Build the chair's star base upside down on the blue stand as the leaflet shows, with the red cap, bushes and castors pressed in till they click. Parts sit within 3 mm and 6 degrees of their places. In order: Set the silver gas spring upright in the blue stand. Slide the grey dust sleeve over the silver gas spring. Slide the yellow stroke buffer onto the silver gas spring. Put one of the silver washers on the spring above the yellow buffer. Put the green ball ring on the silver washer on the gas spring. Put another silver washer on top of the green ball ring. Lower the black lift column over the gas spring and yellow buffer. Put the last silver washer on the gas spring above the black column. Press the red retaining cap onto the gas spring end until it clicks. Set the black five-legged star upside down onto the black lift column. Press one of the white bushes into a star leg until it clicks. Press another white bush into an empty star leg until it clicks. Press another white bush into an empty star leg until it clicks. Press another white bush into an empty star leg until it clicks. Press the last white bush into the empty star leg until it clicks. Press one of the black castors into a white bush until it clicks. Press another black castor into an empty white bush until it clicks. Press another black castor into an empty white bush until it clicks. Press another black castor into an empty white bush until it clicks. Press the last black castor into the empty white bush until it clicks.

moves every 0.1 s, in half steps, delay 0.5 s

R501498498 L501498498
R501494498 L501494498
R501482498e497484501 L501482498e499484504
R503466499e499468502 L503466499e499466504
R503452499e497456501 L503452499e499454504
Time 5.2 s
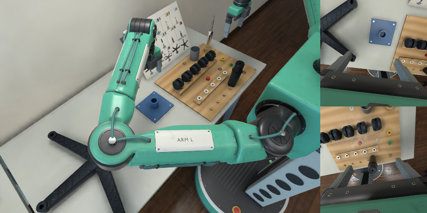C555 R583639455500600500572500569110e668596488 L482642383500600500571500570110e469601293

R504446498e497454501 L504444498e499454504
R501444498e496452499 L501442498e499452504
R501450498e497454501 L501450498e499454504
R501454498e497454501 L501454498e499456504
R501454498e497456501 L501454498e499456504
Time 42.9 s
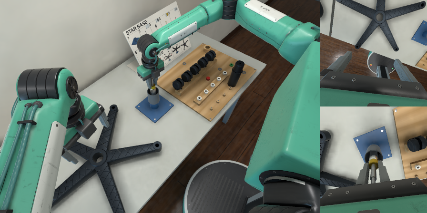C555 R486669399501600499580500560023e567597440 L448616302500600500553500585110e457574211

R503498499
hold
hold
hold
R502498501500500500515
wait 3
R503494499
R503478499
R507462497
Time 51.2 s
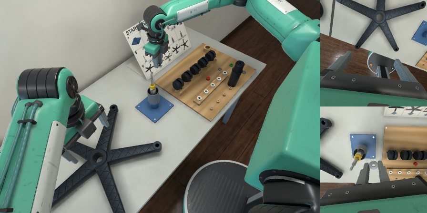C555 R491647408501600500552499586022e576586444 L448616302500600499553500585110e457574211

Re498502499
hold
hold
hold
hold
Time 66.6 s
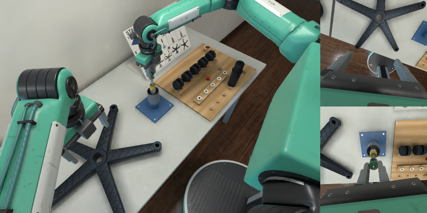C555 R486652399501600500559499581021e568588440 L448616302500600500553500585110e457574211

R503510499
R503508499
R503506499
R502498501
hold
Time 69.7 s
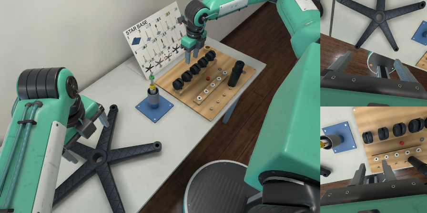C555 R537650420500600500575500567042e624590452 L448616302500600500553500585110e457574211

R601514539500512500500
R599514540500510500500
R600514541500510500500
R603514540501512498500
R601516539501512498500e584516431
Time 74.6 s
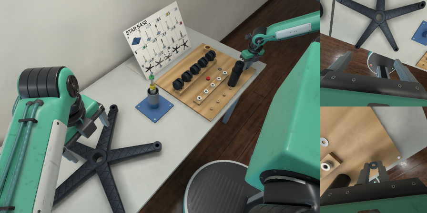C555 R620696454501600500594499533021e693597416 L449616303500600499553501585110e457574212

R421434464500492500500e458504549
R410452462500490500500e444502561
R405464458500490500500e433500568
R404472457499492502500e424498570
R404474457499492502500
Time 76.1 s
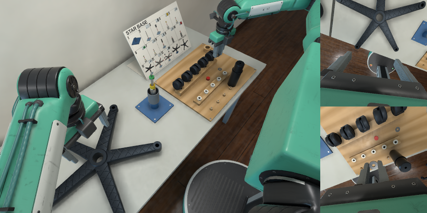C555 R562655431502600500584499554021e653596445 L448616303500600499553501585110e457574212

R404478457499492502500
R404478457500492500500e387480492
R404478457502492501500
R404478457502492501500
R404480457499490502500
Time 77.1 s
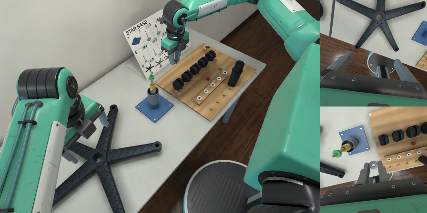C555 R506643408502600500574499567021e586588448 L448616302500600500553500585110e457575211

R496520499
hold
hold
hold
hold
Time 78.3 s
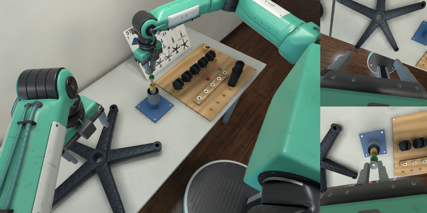C555 R485646399501600500569499572021e568590440 L448616302500600500553500585110e457575211

R503506499501500503500
R501510498
R501510498
R503510499
R503510499
R503510499
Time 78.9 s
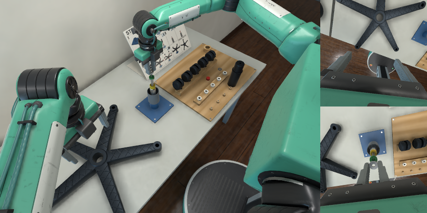C555 R486646399501600500569499572021e568590441 L448616302500600500553500585110e457575211

R503510499
R503510499
R503510499
R503510499
R503510499
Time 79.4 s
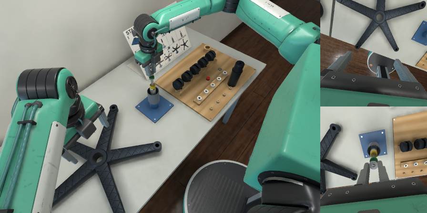C555 R486650399500600500569500572021e568591441 L448616302500600500553500585110e457575211

R503510499e498498499
R502510501e498498499
R502506501e496504499
R503498499e497502498 Le498500503
hold
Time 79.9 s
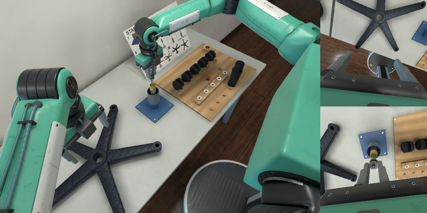C555 R486653399500600500569500572021e568593441 L448616302500600500553500585110e457575211

hold
hold
hold
hold
hold
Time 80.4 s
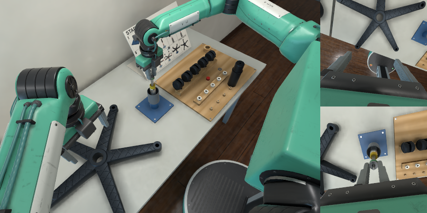C555 R486654399500600500569500572021e568592441 L448616302500600500553500585110e457575211

R502498501500500500515
hold
hold
hold
R503496499
R503476499
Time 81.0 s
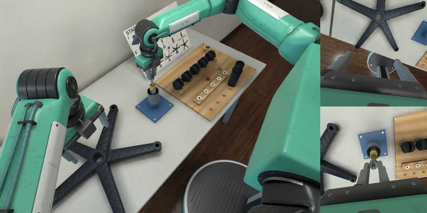C555 R486654399500600500569500572022e568592441 L448616302500600500553500585110e457575211

R507452500500500500532
R532446509500504500500
R563454518500508500500
R589474528500510500500
R604492531500510500500
R609506535500510500500
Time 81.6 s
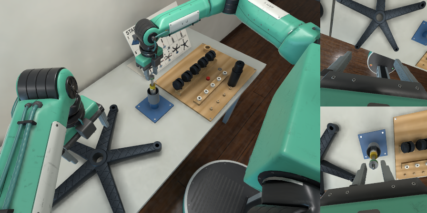C555 R486651399500600500569500572040e569590441 L448616302500600500553500585110e457575211

R608510533500510500500
R609514532500510500500e609508520
R607516531499510497500e606508513
R607516531499512497500e613510508
R609516532500512500500
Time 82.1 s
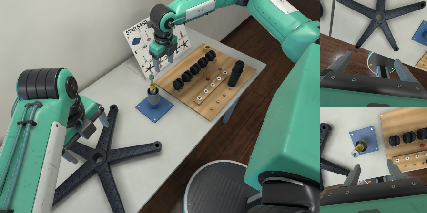C555 R506644405500600500575500567068e590589449 L448616302500600500553500585110e457575211

R607514531500510500500
R607516531499510497500
R609516532499510497500
R606514532500510500500
R609514532500510500500
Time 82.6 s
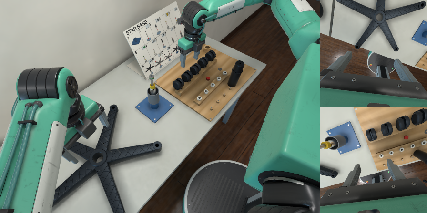C555 R531647413500600501580500560068e615591452 L448616302500600500553500585110e457575211

R607516531501510498500
R605518530501512498500
R604520531501512498500
R601526529500510500500e600512422
R595534527500510500500e587514424
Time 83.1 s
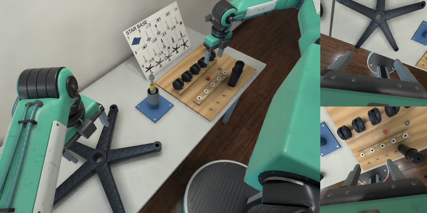C555 R562652423500600500586500551068e656596444 L448616302500600500553500585110e457575212

R569540520
R537538510501504498500
R512526503
hold
hold
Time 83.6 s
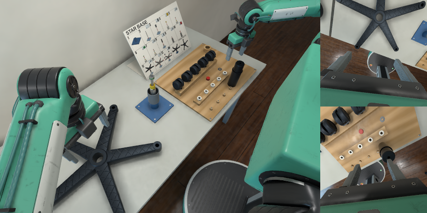C555 R590658431500600500591500542068e685599424 L448616302500600500553500585110e457575212

hold
hold
hold
R499498497
R498498496
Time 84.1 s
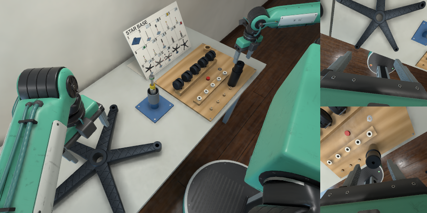C555 R597665433501600501592499540068e688599421 L448616303500600499553500585110e457575212

hold
hold
hold
R502518497500502500500
R503540495
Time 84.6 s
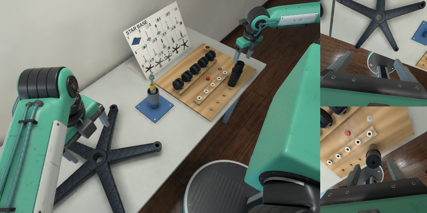C555 R597665433501600501592499540068e688599421 L448616302500600499553500585110e457575212

R504548498
R503544499
R501532498
R499522497
hold
hold
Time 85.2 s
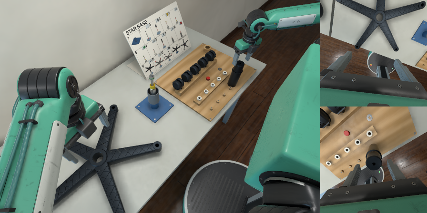C555 R597671432501600501592499539068e687598422 L448616302500600499553500585110e457575212

hold
R501498498500500500460
R501498498500500500460
R501498498500500500460
R501498498500500500460
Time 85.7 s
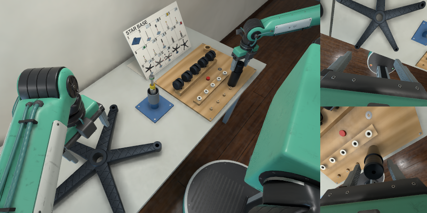C555 R597677433501600501592499539068e685598424 L448616302500600499553500585110e457575212

R501498498500500500490
R501498498500500500490
R501498498500500500490
hold
hold
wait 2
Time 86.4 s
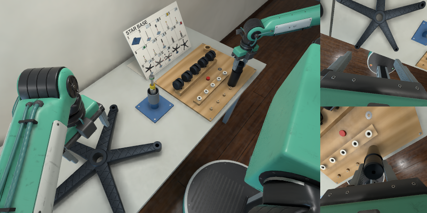C555 R597677433501600500592499539045e685598424 L448616302500600499553500585110e457575212

R499470497500498500500e506508494
R493440496500496500500
R473416489500492500500
R452406482500490500500
R429410477500488500500
R416422475502488501500
R408434472502488501500
R406442468499488502500
R404446467499488502500
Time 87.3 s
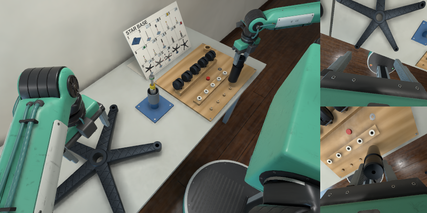C555 R592662431502600500590499543045e683599426 L449616302500600499553501585110e457575212

R401446468502488501500
R404450467502488501500e377468543
R404450467500488500500
R405448470500490500500
R403448469499490502500
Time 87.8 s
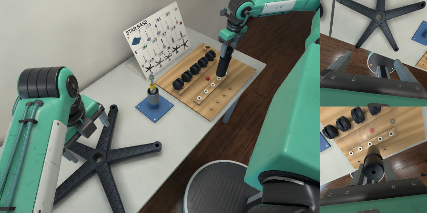C555 R570647425501600500585499552045e664597440 L448616303500600499553501585110e457575212

R401448468501488503500
R403448469502488501500
R403448469502488501500e389462493
R403448469499488502500
R406448468499488502500
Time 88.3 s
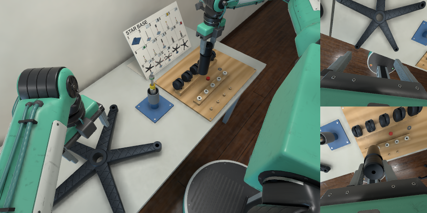C555 R541633416501600500579499562045e625588452 L448616302500600499553501585110e457575212

R404448467502488501500
R403452469502488501500
R403456469500488500500
R407464469499490502500e408476458
R417476473501490503500e421482459
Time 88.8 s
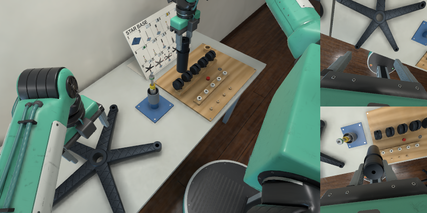C555 R515620408501600499571500570045e596579449 L448616302500600499553501585110e457575211

R445498482501492503500e444498472
R474516492e472510488
R496516499e488510497 L504498501
R503504502500500500500e494506498
Re497500498
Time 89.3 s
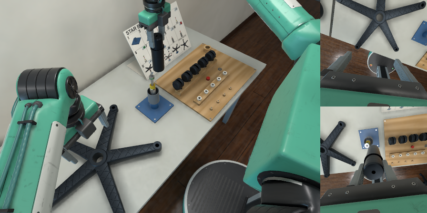C555 R489611400501600500564500577045e571573439 L448616302500600499553500585110e457575211

hold
hold
hold
hold
R504494501
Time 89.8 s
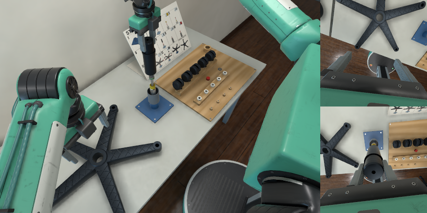C555 R485614399501600500562500578045e568574438 L448616302500600500553500585110e457575211

R506494502
hold
R504496501
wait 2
R504510498502500501500
R503528495
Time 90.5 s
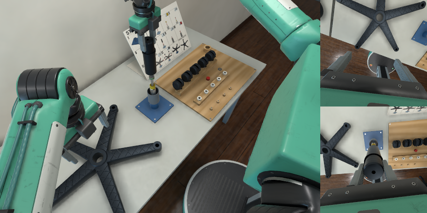C555 R486614399501600500562500578045e569574438 L448616302500600500553500585110e457575211

R502552497e497518505
R503568499
R504580501
R504588498
R501584498
R503582499
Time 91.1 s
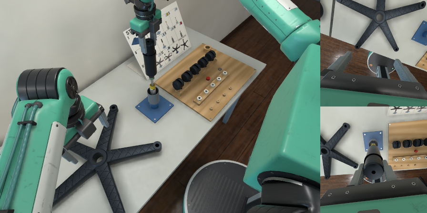C555 R486617399500600501562499578045e569575438 L448616302500600500553500585110e457575211

R503574499
R503564499
R503546499
R503528499
R503520499
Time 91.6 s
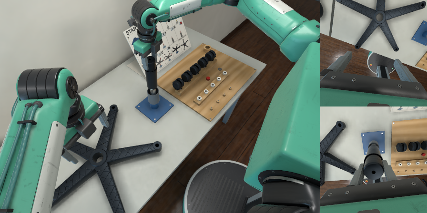C555 R486639399501600500562499578045e568585440 L448616302500600500553500585110e457574211

R503520499
R503518499
R503514499
R503506499
hold
